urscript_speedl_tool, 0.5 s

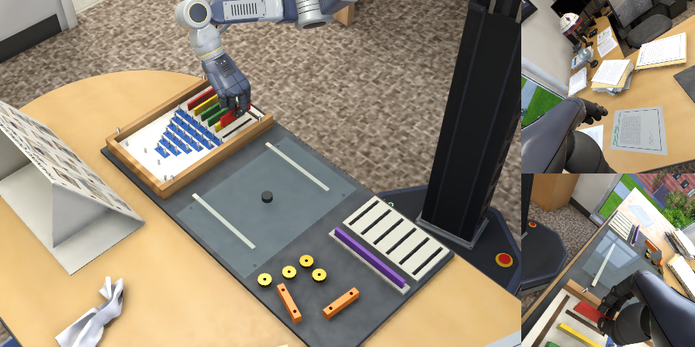R -101 1094 1144, -3 100 0, 67 2 -74, 1, tips 15 38 124, 23 54 125, 6 55 125, -11 43 56, -22 42 51. L 496 776 639, 0 100 0, 58 0 82, 96, tips 15 12 123, 21 -106 124, 4 -106 125, -13 -107 122, -28 -104 102. Base. Camera 1189, -3 76 65, 100 4 0

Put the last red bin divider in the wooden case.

speedl(in_tool([0.002, 0.008, 0.021, 0.36, -0.14, 0.06]), a=5) # right
rq_move(255) # right
set_thumb([0.000, 0.000, 0.000]) # right
set_index([0.000, 0.000, 0.000]) # right
set_middle([0.000, 0.000, 0.000]) # right
set_ring([0.000, 0.000, 0.000]) # right
set_little([0.000, 0.000, 0.000]) # right
speedl(in_tool([0.000, 0.000, 0.000, 0.00, 0.00, 0.00]), a=5) # left
rq_move(0) # left
set_thumb([0.000, 0.000, 0.000]) # left
set_index([0.000, 0.000, 0.000]) # left
set_middle([0.000, 0.000, 0.000]) # left
set_ring([0.000, 0.000, 0.000]) # left
set_little([0.000, 0.000, 0.000]) # left
set_base([0.000, 0.000, 0.000])
